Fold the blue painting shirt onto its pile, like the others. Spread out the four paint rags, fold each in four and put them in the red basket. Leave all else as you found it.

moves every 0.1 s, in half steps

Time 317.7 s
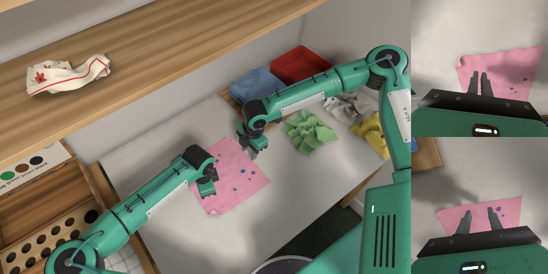C554 R525723391498600498557500418039e614640404 L488719353507600504476498597008e423652282

R498522497503500498500 L521528495495526511500
R499522498503500498500 L517528493495528511500
R500522497 L515530494497528507500e512502524
R498522497 L513530494500528503500
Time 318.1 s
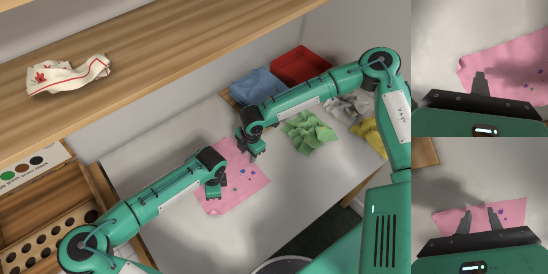C554 R524728390500600500557500418039e611641404 L492725352500600500497500600000e426653288

R499520498 L510526493500528500500
R500518497 L509524491500526500500
R502516499 L507520493500520500500
R502512499 L505514494500514500500
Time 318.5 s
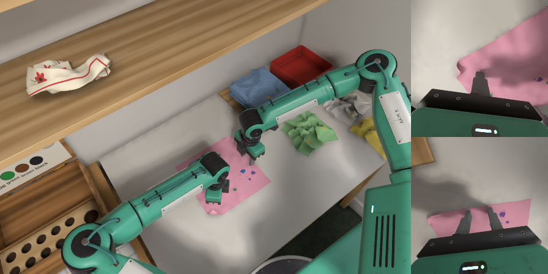C554 R524731390500600500557500418039e610644404 L494729351499600500514500599000e427656290

L501508494500508500500
L499504491
L497502485
L499500481
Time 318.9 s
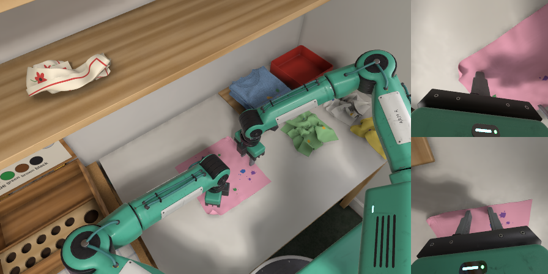C554 R524732390500600500557500418039e610644405 L494731349499600500519500598000e426657288

L498500480
L498500480
L497502478
L497502478
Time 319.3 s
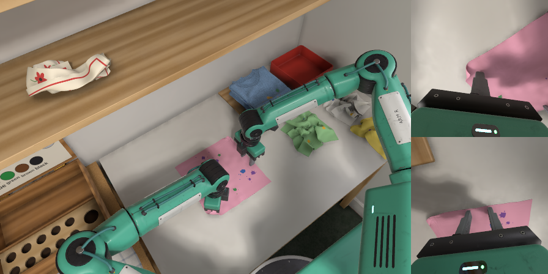C554 R524732390500600500557500418039e610644405 L493730344499600500519500598000e424657285

L497502478
L497500478
L495502476
L497502475
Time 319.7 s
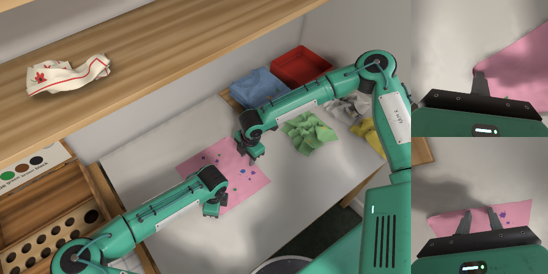C554 R524732390500600500557500418039e610644405 L492731340499600500519500598000e423657281

L499504478
L499504481e497492490
L498506487
L499504491500500500510
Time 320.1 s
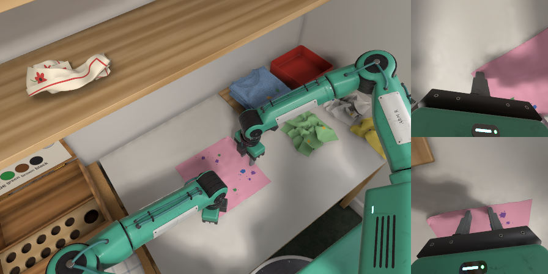C554 R524732390500600500557500418039e610644405 L491731336499600500519500598000e422656279

L499492496500496500508
L500478497500492500512
L500466497500486500500
L499462498500482500505
